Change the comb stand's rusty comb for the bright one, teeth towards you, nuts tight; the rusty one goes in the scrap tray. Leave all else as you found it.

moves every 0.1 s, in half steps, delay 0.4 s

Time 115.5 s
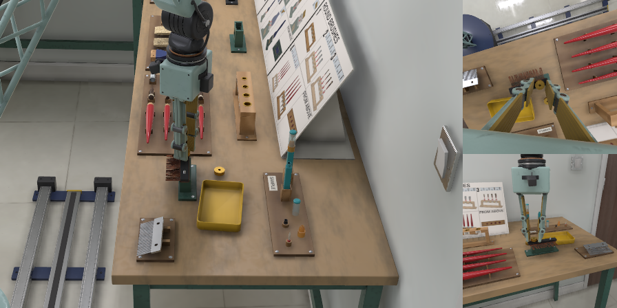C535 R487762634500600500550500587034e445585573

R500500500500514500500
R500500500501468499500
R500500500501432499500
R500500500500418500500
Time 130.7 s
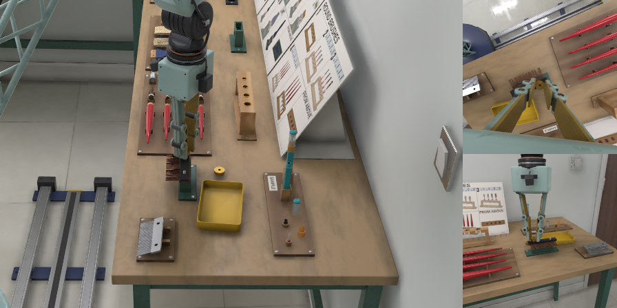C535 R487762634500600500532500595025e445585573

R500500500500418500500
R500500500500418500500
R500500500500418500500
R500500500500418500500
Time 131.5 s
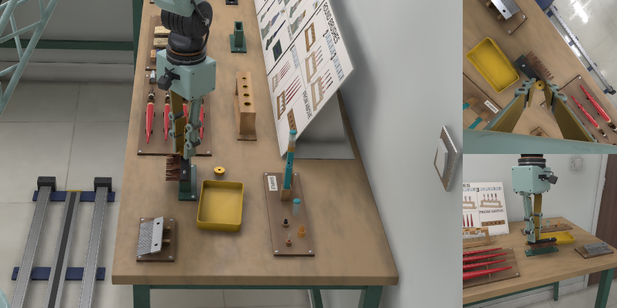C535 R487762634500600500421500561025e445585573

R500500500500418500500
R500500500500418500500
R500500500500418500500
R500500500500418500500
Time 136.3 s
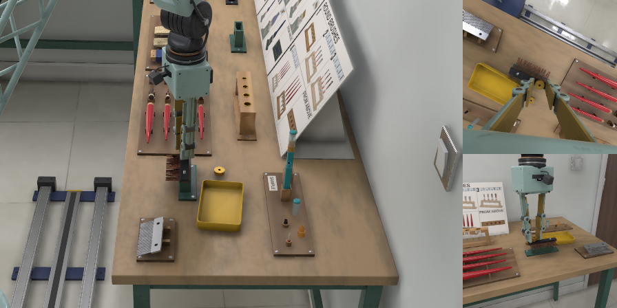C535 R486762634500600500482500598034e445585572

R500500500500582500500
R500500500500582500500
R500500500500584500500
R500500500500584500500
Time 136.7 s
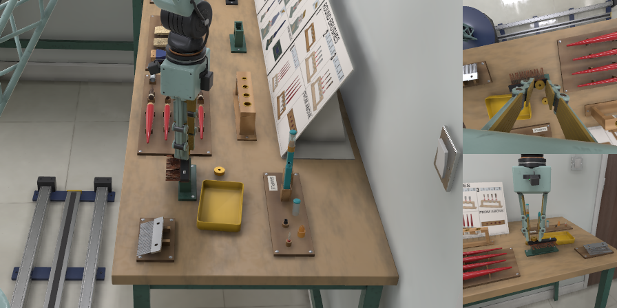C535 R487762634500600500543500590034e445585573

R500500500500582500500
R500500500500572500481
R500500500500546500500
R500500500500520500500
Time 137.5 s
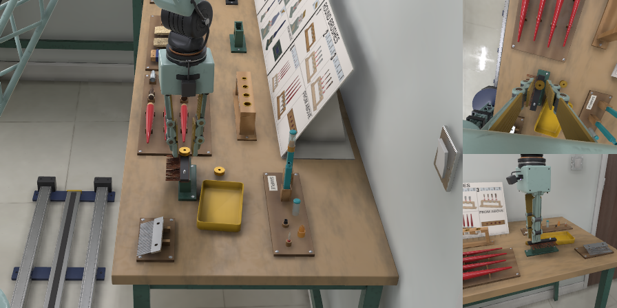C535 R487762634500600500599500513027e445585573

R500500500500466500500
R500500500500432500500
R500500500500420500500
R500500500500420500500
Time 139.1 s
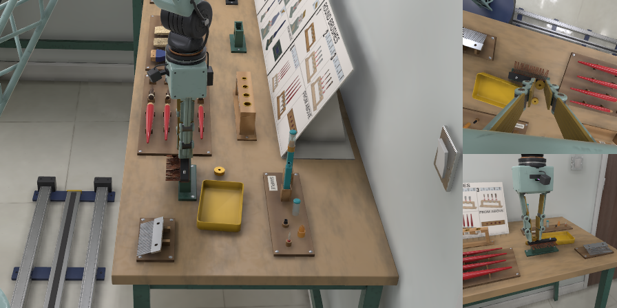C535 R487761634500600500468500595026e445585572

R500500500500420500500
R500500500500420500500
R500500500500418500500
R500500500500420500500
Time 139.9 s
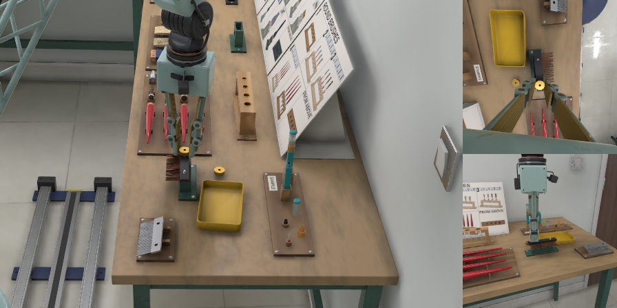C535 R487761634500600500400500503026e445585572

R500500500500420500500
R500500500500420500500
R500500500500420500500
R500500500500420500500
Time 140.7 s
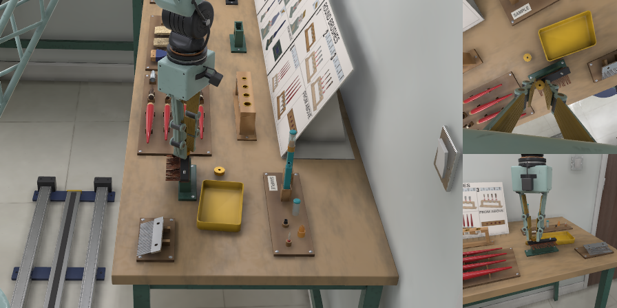C535 R487761634500600500462500407026e445585572

R500500500500420500500
R500500500500420500500
R500500500500424500500
R500498500500450500500
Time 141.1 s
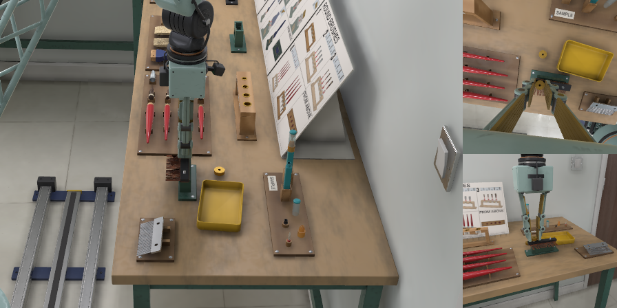C535 R486761634500600500522500402026e445585572

R500494500
hold
hold
hold
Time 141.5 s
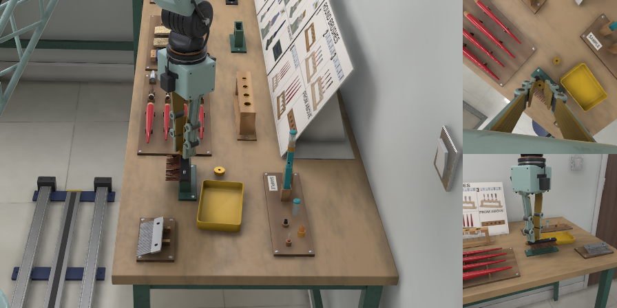C535 R487761634500600500567500426026e445585573

R500496500
R501492501500504500500
R511486506500532500500
R523484514500564500500
R539488524500578500500
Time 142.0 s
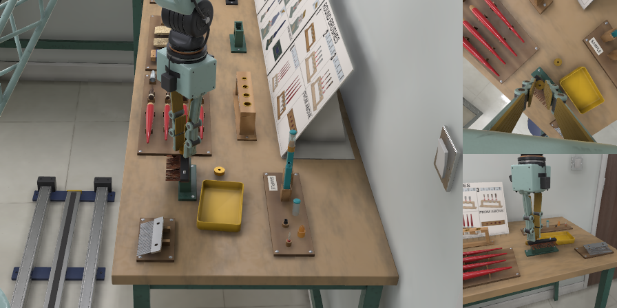C535 R486761634500600500568500427026e445585572

R547498530500580500500
R554502535500580500500
R555502534501580499500
R555506534502580496500
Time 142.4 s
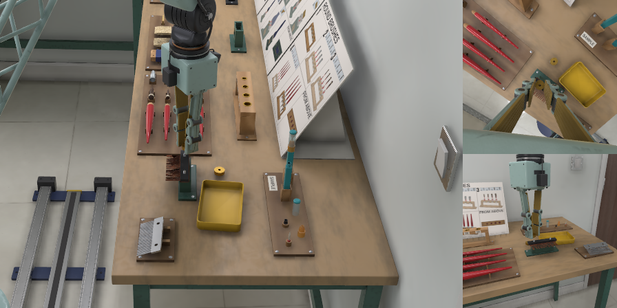C535 R490758636500600500542500409026e446585572

R554516532502580496500
R547528530500578497500
R541540527503580497500
R532548520503580497500
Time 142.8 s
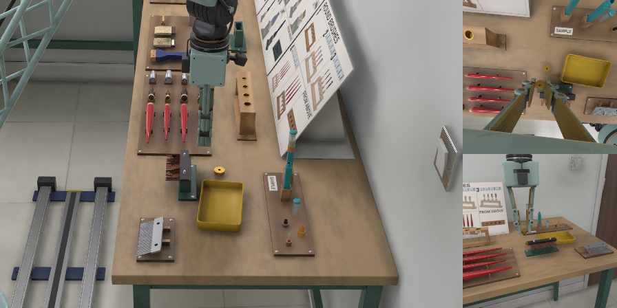C535 R501758643498600499482499402026e453592576

R522552512502580496500
R511548506500580497500
R504540502501574499500
R500528500501546499500
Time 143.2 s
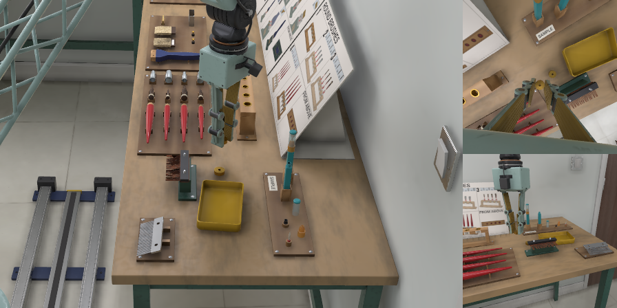C535 R511764650499600499429499429026e460602581

R500520500501516499500
R500514500
R500510500
hold
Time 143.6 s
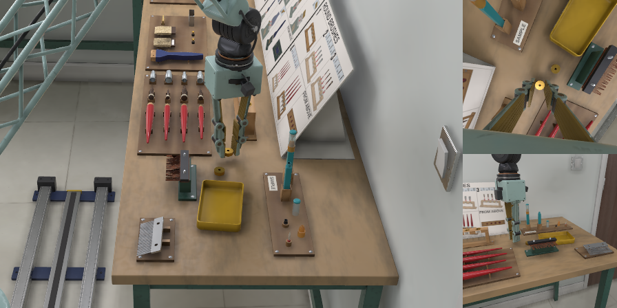C535 R513774651499600500403499477026e463607584

R500502500500500500516
hold
hold
hold
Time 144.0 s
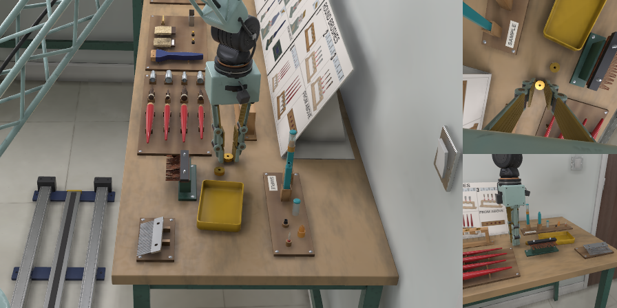C535 R513777651500600500402500480026e463608585

hold
hold
hold
hold
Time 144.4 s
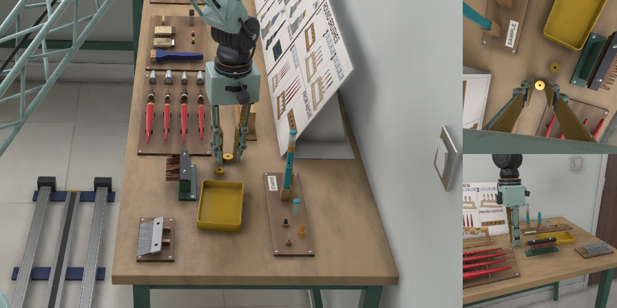C535 R513777651500600500402500480042e463608585

R500484500
R500466500500506500500
R497452497500532500500
R493448493500560500540
R481442482500574500540
R467442470499578501540
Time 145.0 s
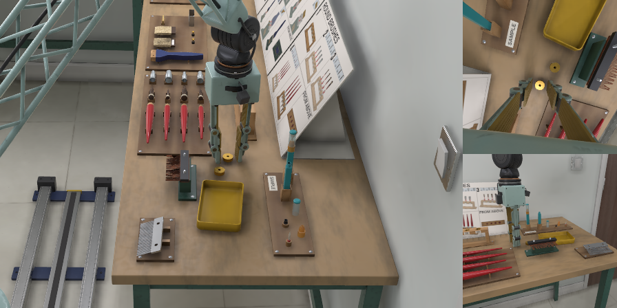C535 R513775651500600500402500480042e462606584

R454454455499578501540
R446472447499576501540
R440488443499576501540
R439496442499576501540
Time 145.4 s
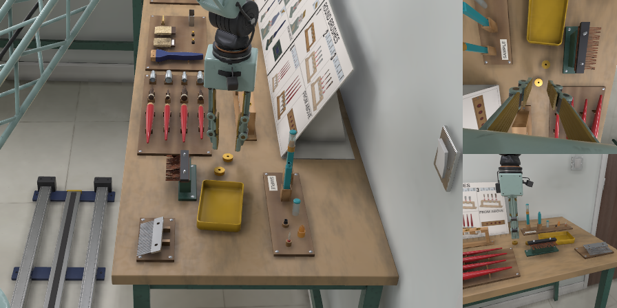C535 R511763648500600501403500524056e457596578

R438502441497576503530
R442504445498576504500
R455518457498576504500
R472528472497570503500
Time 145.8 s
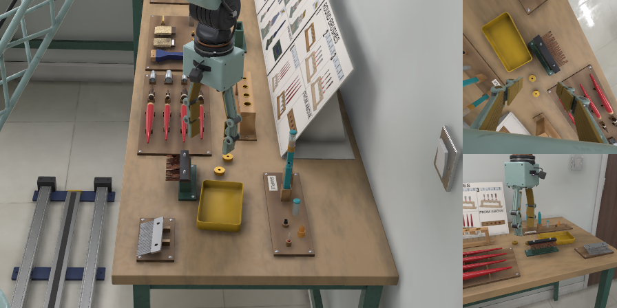C535 R499758637501600501433500574111e449586570

R486530488497542503500
R494522497497514503500
R500516500
R501514501
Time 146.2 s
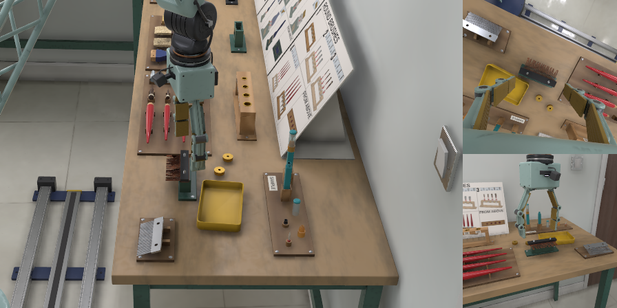C535 R488760626501600502484499599133e445582568

R500512500
R500508500
hold
R500502500500500500475
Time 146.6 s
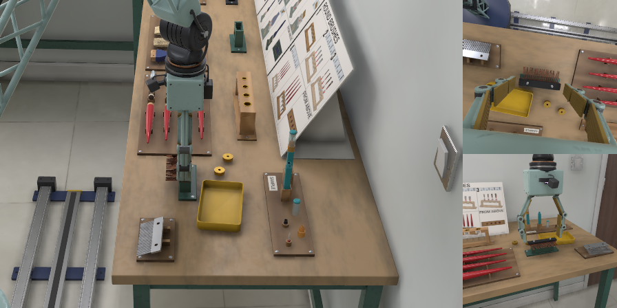C535 R487765625500600500496500600133e447584570

hold
hold
hold
hold
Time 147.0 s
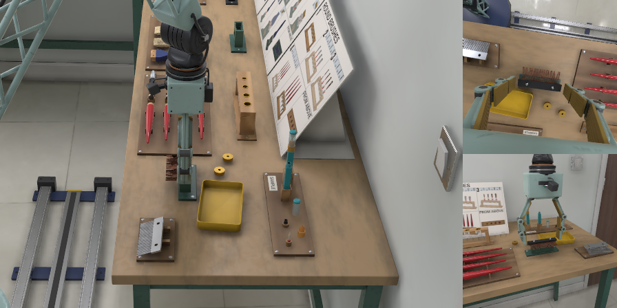C535 R487766625500600500496500600133e447585571

hold
hold
hold
R500492500
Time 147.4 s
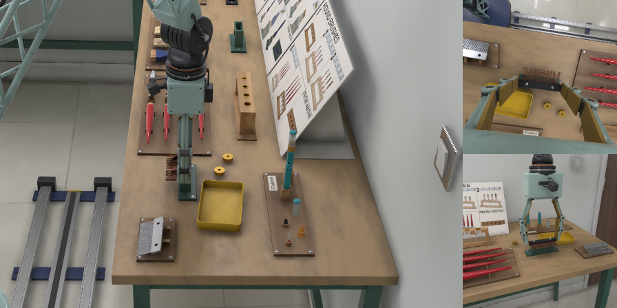C535 R487766625500600500496500600119e447585571

R500484500
R500476500
R504474502
R522476510
R543482520
R565492536
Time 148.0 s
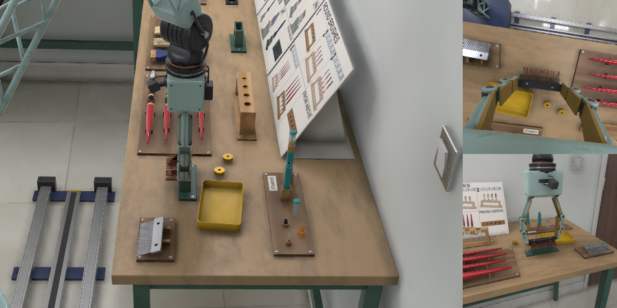C535 R487764625500600500496500600119e446583569

R577496543
R584500545
R586504544
R586510544
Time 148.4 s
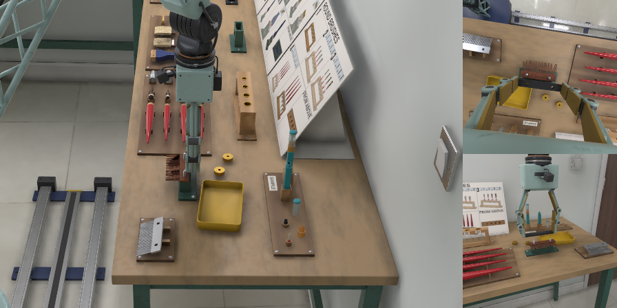C535 R495759629499600499496501600119e450585569

R582522542
R569544537
R554564529
R532570517
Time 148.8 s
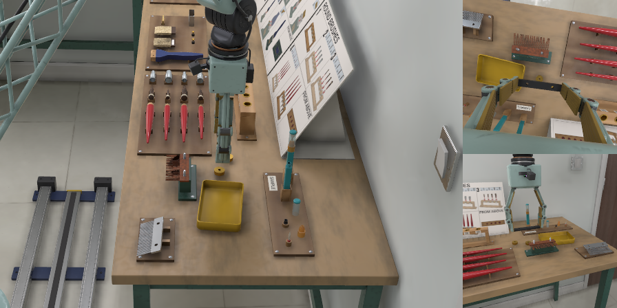C535 R513760639498600499496501600119e460595574

R515562508
R504544502
R499526499
R497512500
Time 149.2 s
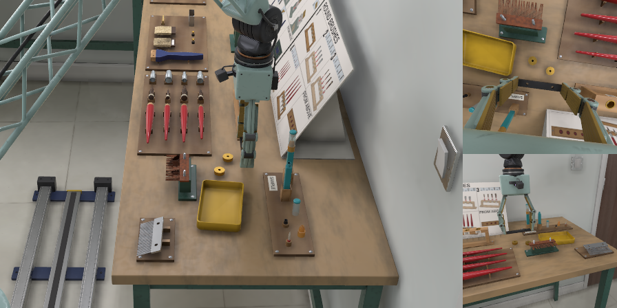C535 R525772645498600498496501600119e469608580

R499508501
R500506500
R500502500500500500510
hold
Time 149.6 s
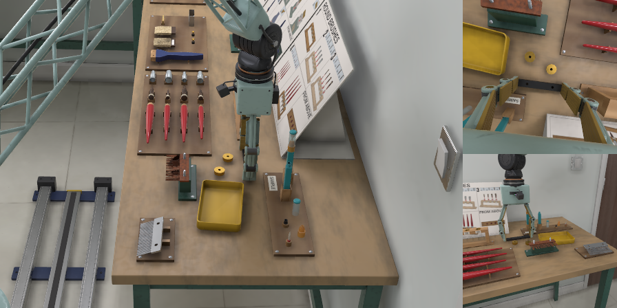C535 R526778645500600500496500600119e470611582

hold
hold
hold
hold
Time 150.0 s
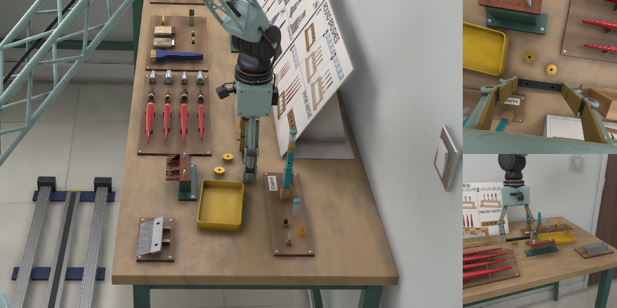C535 R526779646500600500496500600129e470611582

R500488500
R499472499500500500494
R497450497
R492438497
R474430486
R454432477
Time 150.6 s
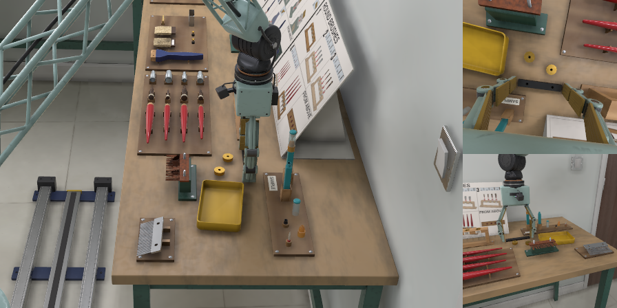C535 R526777646500600500496500600129e470610581

R434448466
R421472461
R413490455
R414496454
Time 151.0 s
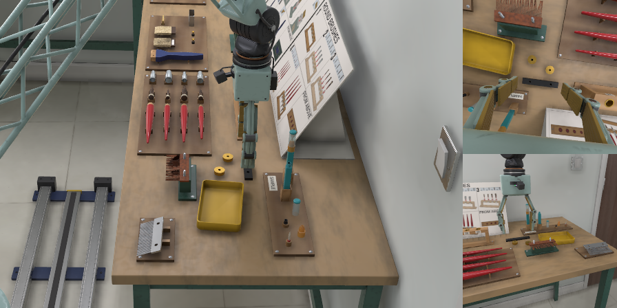C535 R522764643501600500496500600123e463598575

R414500454
R417504457
R432514464
R450524475
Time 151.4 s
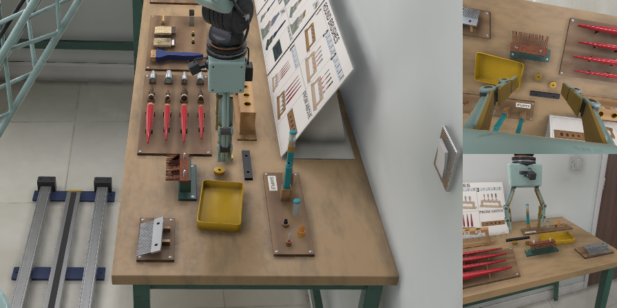C535 R505758635502600501496499600123e452587570

R474532486
R492532494
R503526500
R501518501
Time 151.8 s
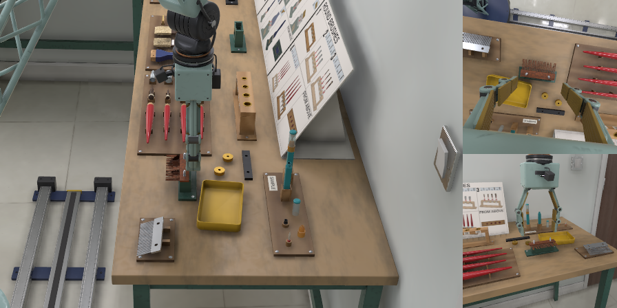C535 R489760626502600501496499600123e445582568

R500510500
R500508500
R500506500
hold
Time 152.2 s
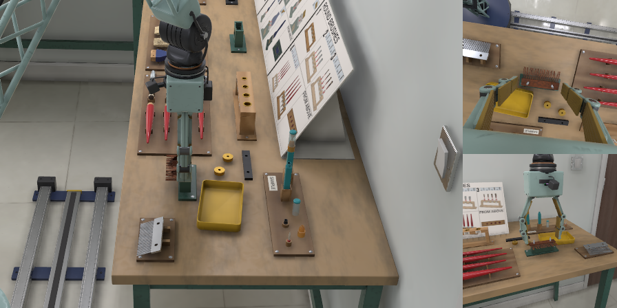C535 R487766625500600500496500600123e447585570

hold
R500500500500500500475
hold
hold
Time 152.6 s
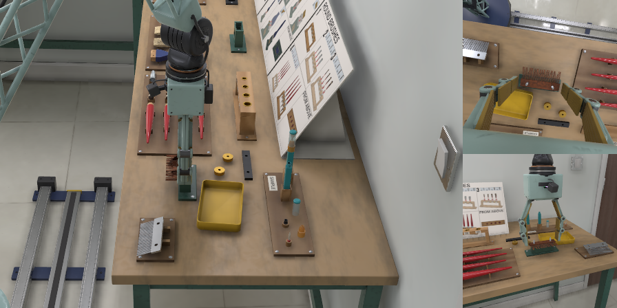C535 R487768625500600500496500600123e448585571

hold
hold
hold
hold
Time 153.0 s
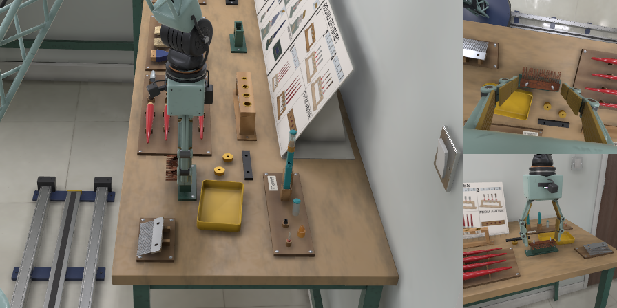C535 R487768625500600500496500600110e448586571

hold
R500490500
R500480500
R499470499
R503468497
R519470482500502500500
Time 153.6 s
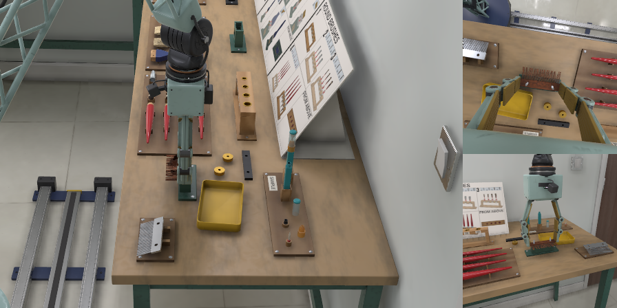C535 R487767625500600500496500600109e448585571

R538478465500506500500
R558490447500506503500
R568496438499506501500
R572502434499506499500
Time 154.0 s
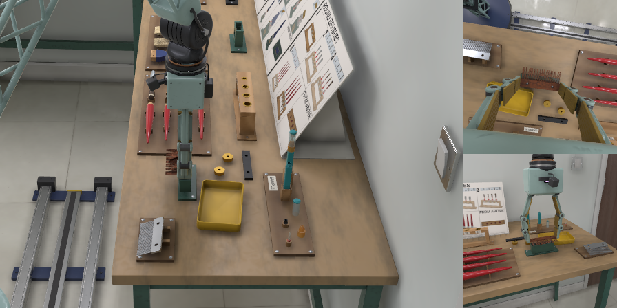C535 R487761625501600500496500600109e446581567

R571510435499506499500
R564528442499506499500
R550544454497504497500
R530544473497504497500
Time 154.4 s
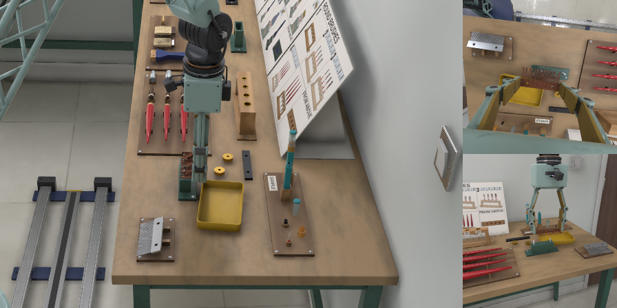C535 R500759613499600501500499600109e455581558

R512536489499506496500
R501520499
hold
hold
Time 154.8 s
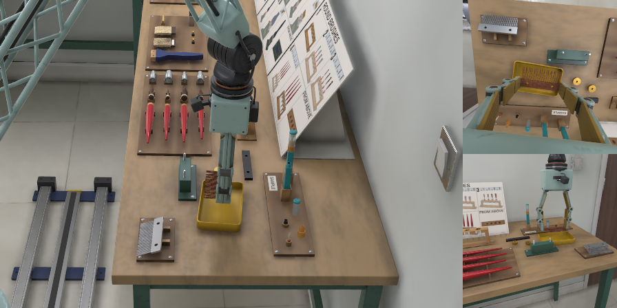C535 R512766602499600501504499600109e465585556

hold
R500512500
R500524500
R500528500
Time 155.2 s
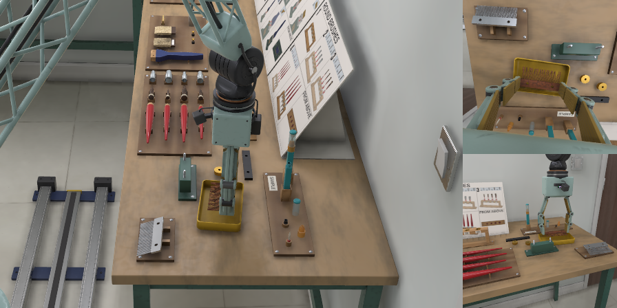C535 R513770601500600500506500600109e465586557

R500524500
R500520500500500500500
R500516500
R500510500
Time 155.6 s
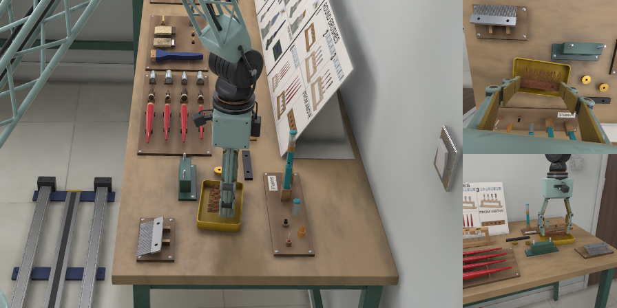C535 R513773601500600500506500600109e467589559

R500506500500500500510
R500506500500500500505
hold
hold
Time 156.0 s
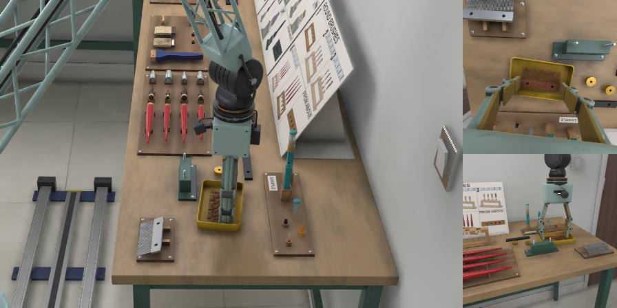C535 R513777601500600500506500600109e469591560

R500498500
hold
R500496500
hold
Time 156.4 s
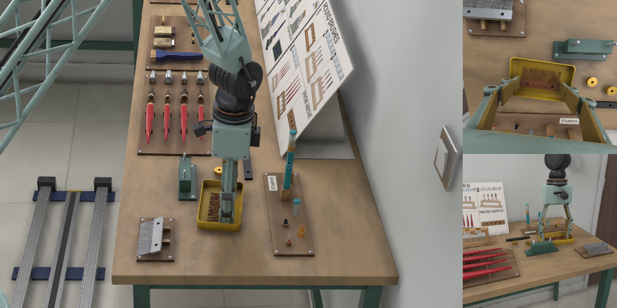C535 R513778601500600500506500600113e469592560

hold
hold
R500488500
R499478499
R499468499
